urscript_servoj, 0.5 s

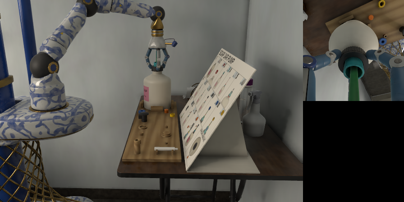R joints -60 41 -47 74 30 77 157, 510 294 225, 0 1 -100, -80 -61 0, 54, tips 0 -34 146, 29 18 146, -33 17 146. Torso joints 468. Base. Camera 545 -1135 476, -5 96 -29, 100 4 -1
servoj([-1.0536, 0.7171, -0.8236, 1.2874, 0.5242, 1.3491, 2.7370])
rq_move(158)
set_thumb([0.000, -0.034, 0.146])
set_index([0.029, 0.018, 0.146])
set_middle([-0.033, 0.017, 0.146])
set_torso([0.468])
set_base([0.000, 0.000, 0.0000])

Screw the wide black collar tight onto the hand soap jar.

servoj([-0.9562, 0.6616, -0.6363, 1.2843, 0.3923, 1.3137, 1.9791])
rq_move(142)
set_thumb([0.000, -0.039, 0.146])
set_index([0.033, 0.020, 0.146])
set_middle([-0.035, 0.019, 0.147])
set_base([0.000, 0.000, 0.0002])
